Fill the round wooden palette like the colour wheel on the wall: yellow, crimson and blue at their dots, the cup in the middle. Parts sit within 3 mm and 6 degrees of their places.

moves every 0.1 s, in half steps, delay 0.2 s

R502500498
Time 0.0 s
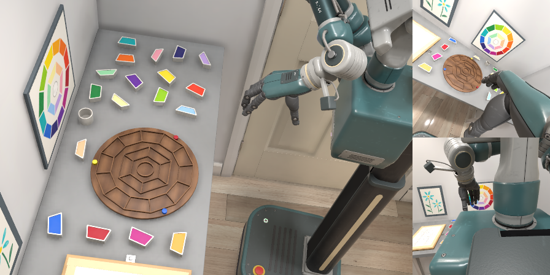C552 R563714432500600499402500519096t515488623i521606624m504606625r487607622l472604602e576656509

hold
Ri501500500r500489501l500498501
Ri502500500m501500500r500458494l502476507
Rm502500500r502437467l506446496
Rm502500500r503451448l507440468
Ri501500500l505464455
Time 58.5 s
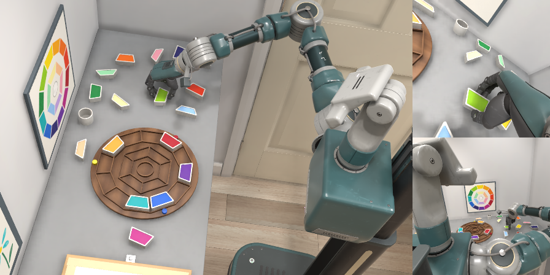C552 R499790510500600500403500523030t515523624i524567625m507568625r490540561l479539556e600727534

R483448456500490500500r500501497l500501498e477474491
R470446424500482500500e456464483
R459454400500476500500e436462475
R453472383500474500500r499501499l500501498e422468467
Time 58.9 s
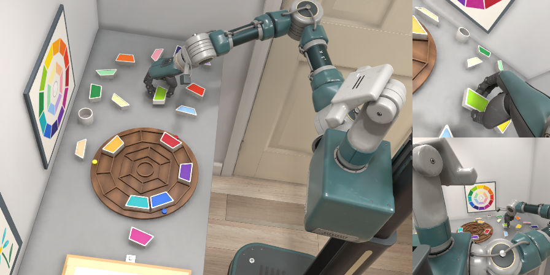C552 R497782504500600500402500518030t515523624i524567625m507568625r490540558l479540553e596722532

R451486379500472500500e418474462
R452496378500472500500e415484457
R451498379501472502500m499491497r500501499l500501500e416486452
R452500378498472501500e417488444
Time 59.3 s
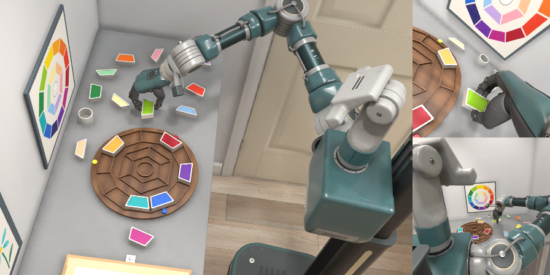C552 R487777481501600500400501498030t515523624i524567625m507568625r490541557l478541551e579716524

R451498379498472501500e418492439
R451498379498472501500e420500435
R451500379500472500500e421506429
R454504384500474500500e427510428
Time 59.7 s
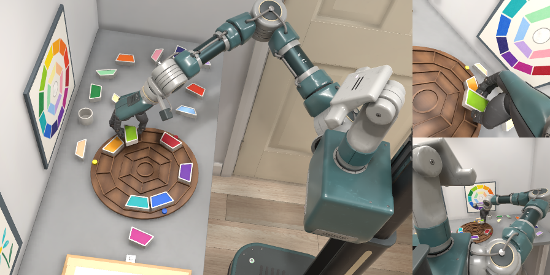C552 R476777456500600500402500479030t515523624i524567625m506568625r490542556l478542551e562714511

R459506396499476503500e438514433
R470508424499482503500
R483508451498488501500
R493506478
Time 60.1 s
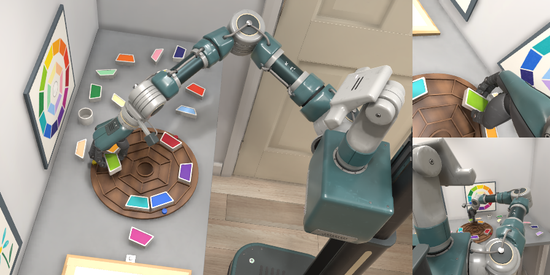C552 R467778433500600500408500461030t515523624i524567625m506568625r490542556l478542551e549716498

R499502491
R501498497501500502500
hold
R502500499
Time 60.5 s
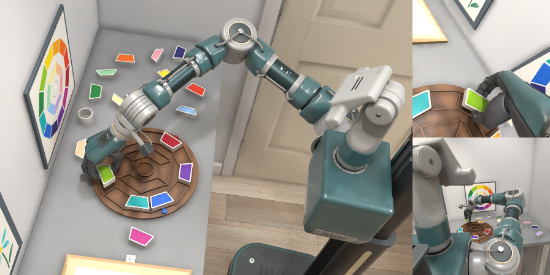C552 R465780429500600500409500458030t515523624i524567625m506568625r490542556l478542551e547718496

R502510499500504500500
R502520499500506500500
R501526497t503519495r500501499
R501528497500502500500
